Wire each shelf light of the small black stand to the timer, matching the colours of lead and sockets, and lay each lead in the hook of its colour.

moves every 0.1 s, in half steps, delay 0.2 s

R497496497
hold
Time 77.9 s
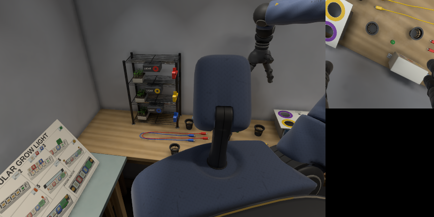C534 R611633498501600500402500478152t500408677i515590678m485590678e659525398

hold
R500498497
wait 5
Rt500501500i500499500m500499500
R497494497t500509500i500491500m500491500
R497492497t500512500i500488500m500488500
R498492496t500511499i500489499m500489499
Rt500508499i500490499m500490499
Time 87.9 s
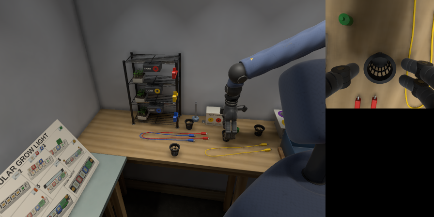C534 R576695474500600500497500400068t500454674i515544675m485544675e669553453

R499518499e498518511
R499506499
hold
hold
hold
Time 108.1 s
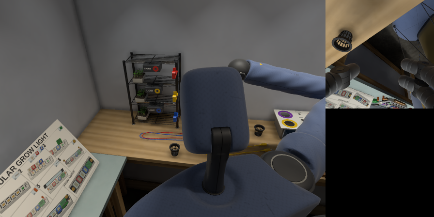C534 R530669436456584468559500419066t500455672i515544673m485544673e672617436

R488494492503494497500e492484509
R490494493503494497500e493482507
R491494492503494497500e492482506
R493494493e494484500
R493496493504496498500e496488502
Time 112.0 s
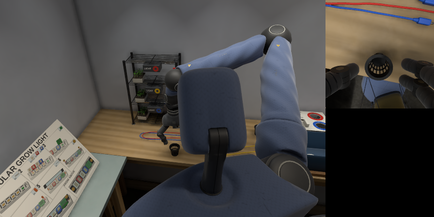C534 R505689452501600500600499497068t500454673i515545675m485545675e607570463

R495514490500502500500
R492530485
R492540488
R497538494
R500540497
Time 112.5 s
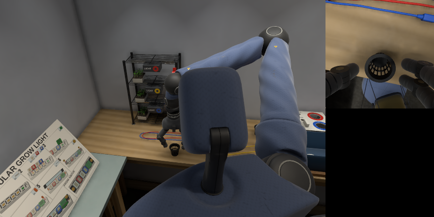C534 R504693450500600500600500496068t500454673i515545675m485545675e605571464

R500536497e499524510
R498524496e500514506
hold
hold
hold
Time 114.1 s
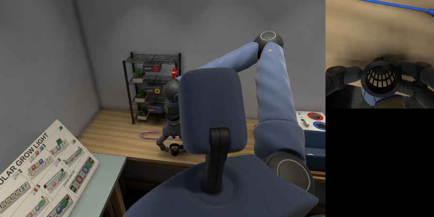C534 R504702450500600500600500496048t500462661i515532660m485533660e603576467

Rt500504500i500495500m500495500
Ri500495500m500495500
Rt500501500i500500499m500499500
Rt500503499i500499499m500499499
Rt500505498i500498498m500498498
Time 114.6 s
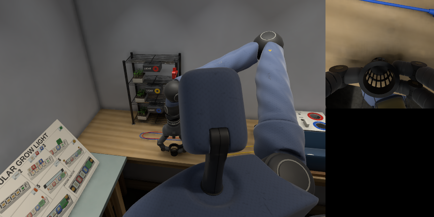C534 R504702450500600500600500496037t500467659i515526661m485526660e603576467

R497496497t500506498i500496498m500496498
R487490496
R472486495t500506499i500495499
R457488496m500496499
R453496495
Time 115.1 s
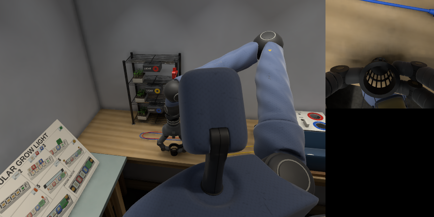C534 R503701450500600500600500496035t500468658i515526660m485526660e602576467

R462506494
R476512497
R490508496
hold
hold
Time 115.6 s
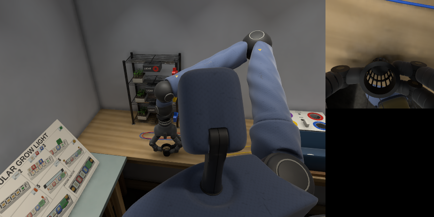C534 R493702450500600500600500496035t500469659i515526660m485526660e592576469

hold
Rt500503499i500496499
Rt500501500i500499500m500499500
Rt500499500i500501500m500501500
Rt500498500i500502500m500502500
Rt500497500i500503500m500504500
Rt500496500i500504500m500505500
Rt500493506i500513509m500513509
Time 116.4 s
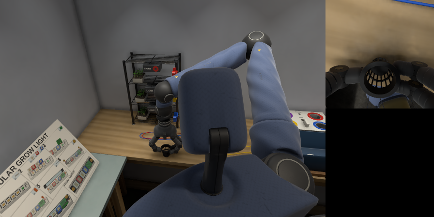C534 R493702449500600500600500496038t500467659i515528660m485528660e592576469

Rt500490513i500511511m500510511
Ri500507509
Ri500505506m500505506
Rt500496503
Rt500499501
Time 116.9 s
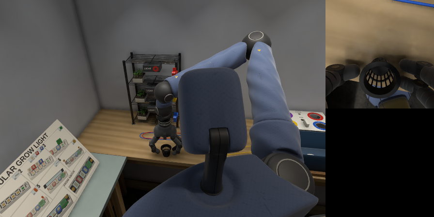C534 R493702449500600500600500496063t500456671i515541672m485541671e592576469

hold
Rt500502499
hold
hold
hold
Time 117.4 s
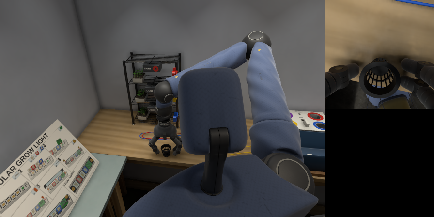C534 R493702449500600500600500496066t500455672i515544674m485544674e592576469

R499470499t500499500e512482492
R500442497e516464482
R498422493e520456478
R497418486e518458478
R495412482e515454475
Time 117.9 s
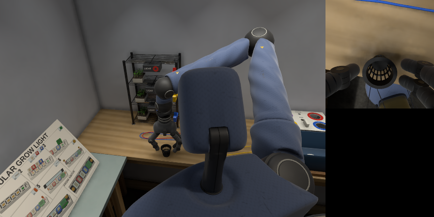C534 R493695449500600500600500496066t500455672i515544674m485544674e593572467

R493414478e513454474
R495444485
R497478492
hold
hold
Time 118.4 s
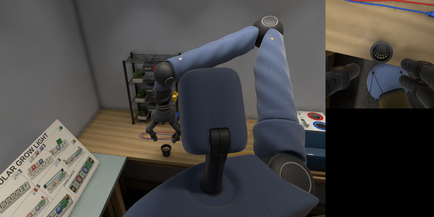C534 R492677446500600501600500496066t500455672i515544674m485544674e596561461

hold
hold
R500494497t500505494i500492487m500491487e504492496
R499492499t500512487i500488486m500488486e504484490
Rt500512488i500489489m500489489e504488493
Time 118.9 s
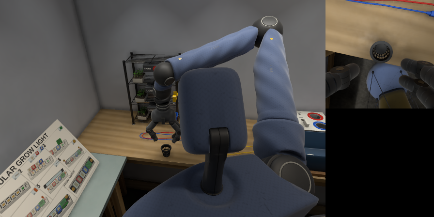C534 R492677446500600500600500496066t500455672i515543673m485544673e595561461

Ri500490496m500490496
Rt500503497i500494499m500489499
R500498497t500502499i500494499m500495499
Rt500504500i500495500m500495500
Rt500506500i500495500
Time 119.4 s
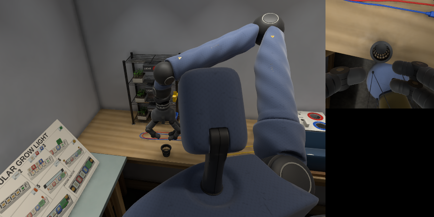C534 R492676446500600500600500496035t500469658i515527660m485525660e595558459

Rt500502500i500501500m500501500 B496494499
Rt500503499i500500499m500499499 B489484498
Rt500502500i500499500m500499500 B481473497
Rt500501500m500499500 B474463496
Rt500502500i500497500m500498500 B469456495
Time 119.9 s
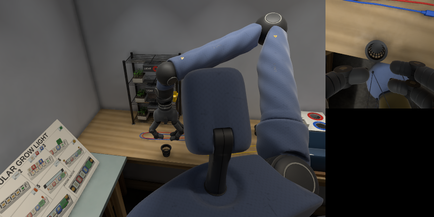C534 R497676445500600500600500496028t500473658i515524660m485523659e599558458

Rt500501500i500499500m500500501 B465451495
Rt500503500i500499500m500498500 B465450495
R494498497t500500501m500500501 B466452495
Rt500502499i500498499m500498499 B469457494
Rt500501500i500500501m500501500 B475465495
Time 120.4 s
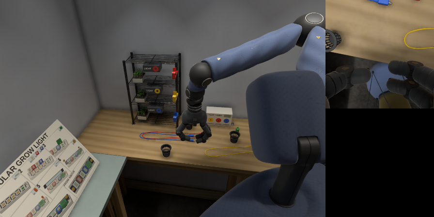C534 R529676438500600500600500494023t500476658i515522660m485521660e629558451

Ri500501500 B482474497
B489485498
hold
hold
hold
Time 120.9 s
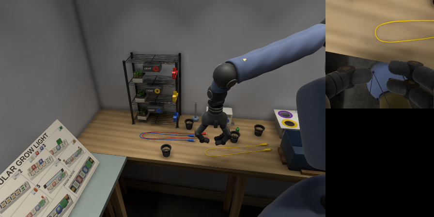C534 R547676435500600500600500493022t500477658i515522660m485522660e649558445

hold
hold
R508504524497468500500e510492493
R512510552496438499500e514496494
R515512566494424497500e513506501
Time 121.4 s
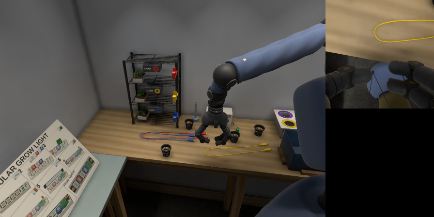C534 R547676435500600500600500495022t500477658i515522660m485522660e651558445

R518514566494424497500e507510504
R518514566494422497500e499504504
R518514563497422497500e489500503
R517516564497420497500e479496502
R517518567497420494500
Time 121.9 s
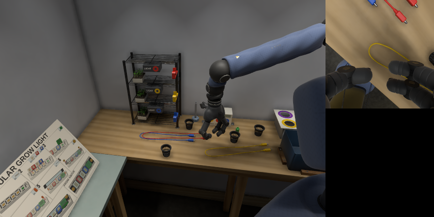C534 R552681452504600494581500559022t500477658i515522660m485522660e652557444

R519524574498422493500
R520534581500422494500
R517550564501440496500
R511566538501464496500e475528521
R505554515501484499500e481526518
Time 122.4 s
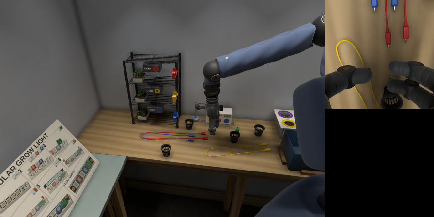C534 R558688472511599496523501597022t500477658i515522660m485522660e645557445

hold
R497498497
hold
R498498496
R498514496501500499500
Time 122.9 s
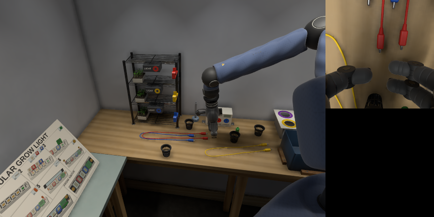C534 R559697475513599498513501599022t500477658i515522660m485522660e641560448

R500534494501500496500
R500544494501500496500
R498542496501500496500
R494530497
R486520498
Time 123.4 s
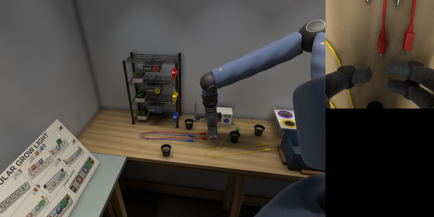C534 R559704475515599498513500599022t500477658i515522660m485522660e638563450

R475508501
R466502501i500500501
R463500501
R463500501i500501502
R462500503
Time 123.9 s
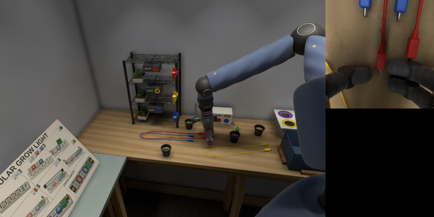C534 R554708475516599499513499599022t500477658i515521658m485522660e632567453

R462500503i500502503
R472500501i500503503
hold
Ri500504504
hold
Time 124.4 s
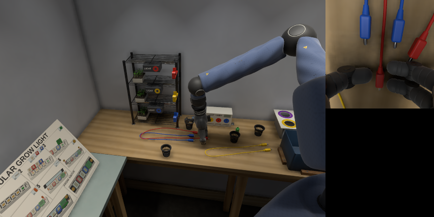C534 R546708477516599499513499599021t500477658i515520658m485522660e625568453

Ri500505504
Rt500502500i500502503m500499500
Rt500505500i500497502m500495500
Ri500496501
Rt500504500i500496501m500495500
R498502496t500503500i500496501m500495500
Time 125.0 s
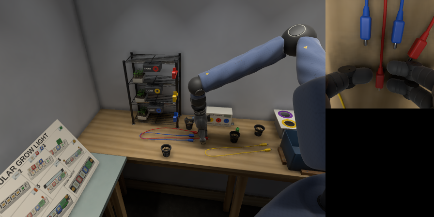C534 R546708477515599499513499599016t500480658i515519659m485520660e625568454

Rt500503500i500496501m500495500
Rt500503500m500500501
Rt500498500i500497502m500501500
Ri500497502
Ri500496501
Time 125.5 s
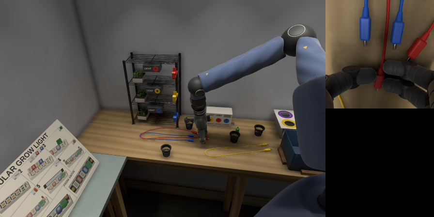C534 R545708477515599499513499599008t500484659i515513659m485515661e624568454

Ri500496501
Ri500496501
Ri500500501
Rt500505498i500499500m500496498
Rt500511495i500495497m500492496
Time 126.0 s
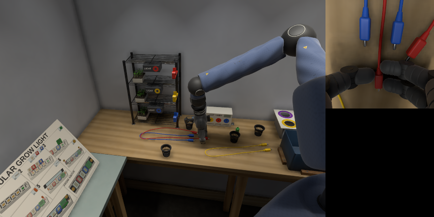C534 R545708477515599499513499599009t500481659i515509659m485516660e624568454

Rt500516492i500491495m500488494
Rt500514492i500490495m500488494
R501480496t500514492
R500452494i500489495m500488494e504472487
R498428479500504500500t500512493i500491496m500490495e511460480
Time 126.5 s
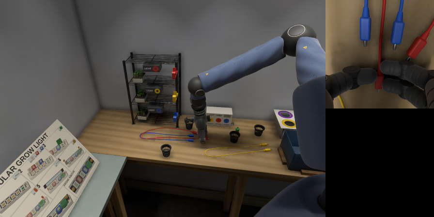C534 R545708477515599499513499599005t500485658i515509658m485514659e624568454

R495420455500510500500t500510495i500492497m500491497e515460478
R492424438499514501500t500510494m500491496e519464479
R487430431499516501500t500512493i500490495m500489495
R479458431499518501500t500514492i500489494m500488494
R468488438499518501500t500515491i500488494m500487493
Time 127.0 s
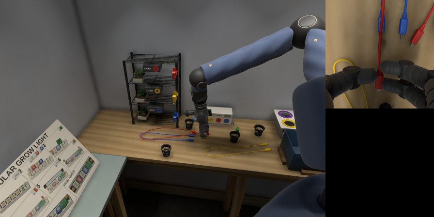C534 R545691467514599498520499598005t500484658i515509659m485514660e629556447

R455526448499516501500
R444556457499516501500t500511494i500491496m500490495
R446570467499514501500
R458566478499510501500
R471556490t500513493i500490495m500489495e467538518
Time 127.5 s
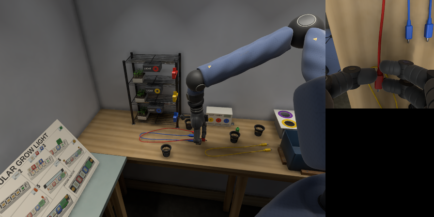C534 R536693455513599496533500594004t500485659i515509660m485514660e623560450

R481550496t500511494i500491496m500490496
R489532500t500512493i500491495m500489495
Rt500513492i500490494
R499498499t500512494i500491496m500490495
R500498497t500512493i500491495
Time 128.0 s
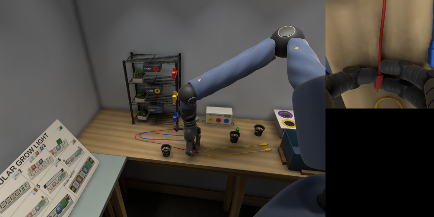C534 R529708452512599494537501593005t500484659i515509660m485514661e614569454

hold
Ri500491495
hold
R501498499
hold
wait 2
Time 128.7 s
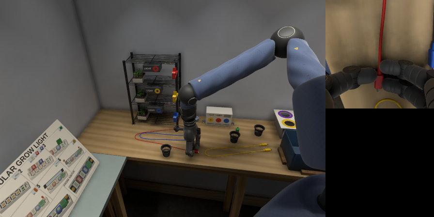C534 R529708452512599495537501593004t500484659i515509660m485514661e615569454

Rt500511494i500492496
Rt500506496i500498498m500496497
Rt500497499i500507500m500503499
Rt500493499i500512500m500507499
Rt500492501i500512501m500507500
Rt500494500i500509500m500506500
Rt500498500m500502500
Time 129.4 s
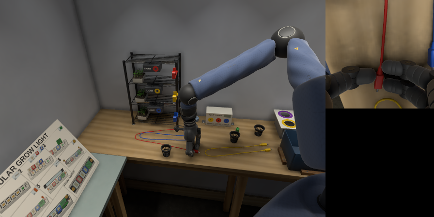C534 R529708453512599495537501593014t500480658i515516660m485518660e615569454

Ri500504500
Ri500501500
Ri500501501
Ri500500501
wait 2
R494464500i500499501
R492432503500504500500t500495500i500505501m500505500
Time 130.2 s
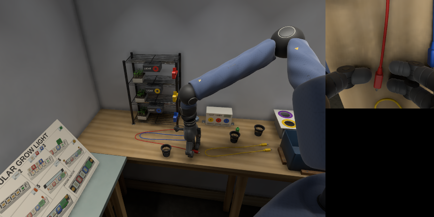C534 R529708453512599495537501593023t500477658i515523660m485522660e615569454

R499426516501526501500t500487501i500512501m500513501
R510446528501550501500t500485507i500520512m500521513
R517462543501568501500t500483514i500513511m500514512
R520472549501576501500t500490513e550516505
R519474550504582501500i500505505m500504505e553516505
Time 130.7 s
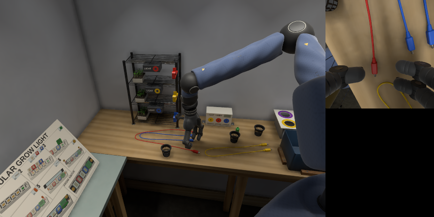C534 R529694457509599493558500581051t500464663i515537668m485537668e621564452

R517472546504582501500e550518505
R516472547504584501500t500499500e547522508
R518476549504584501500t500500499e540522507
R512480549506582500500t500498500e530520506
R508482551506584500500e521520506
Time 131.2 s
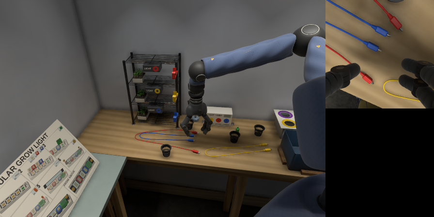C534 R534688471501600492598500520067t500455674i515545675m485544675e634568453

R502486551504584498500e503496497
R498486552506582497500e491488495
R494486554506582497500e485500502
R490488558506582497500e479516511
R483490569504582496500e462510509
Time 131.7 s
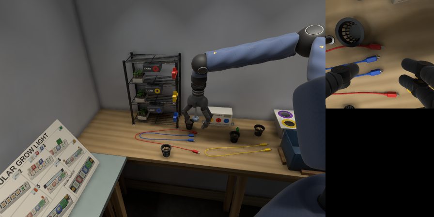C534 R536684485498600496585500448068t500454674i515545675m485544675e637569453

R476496573504578496500e442498504
R475516559503562497500e447508508
R483536539504540498500e465526514
R492532517503520500500
hold
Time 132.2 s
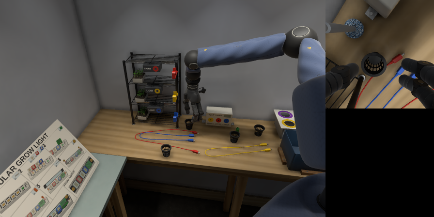C534 R531686502500600499536499407068t500454674i515545675m485544675e627570454

hold
R500496494
hold
hold
R489514498
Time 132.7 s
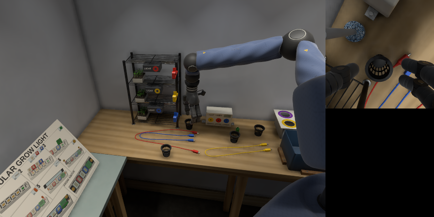C534 R531689503500600500531500405068t500454674i515545675m485544675e626573456

R480528495
R483538495
R493540496
R498542496
R500538497
